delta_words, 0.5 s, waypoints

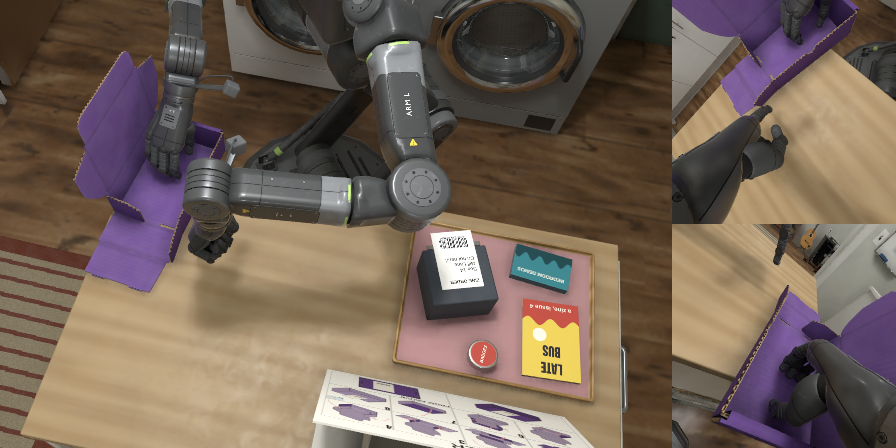R -255 1151 774, 1 100 0, -36 1 -93, 42, tips 15 20 124, 21 78 126, 5 74 126, -12 75 122, -28 77 109. L -113 1049 526, 54 83 -13, 78 -56 -28, 0, tips 31 -83 88, 27 -144 97, 5 -40 64, -10 -37 58, -21 -38 54. Base. Camera 1988, 4 87 48, 100 -5 0

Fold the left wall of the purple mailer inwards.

R right 2 down 13 away 6 tipaway 2 cw 1 tipright 1 close 16t500500500i501490499m500501501r500500500 L left 22 down 39 near 6t500500501i500500500m500500500r500500500l501500501 B500500500
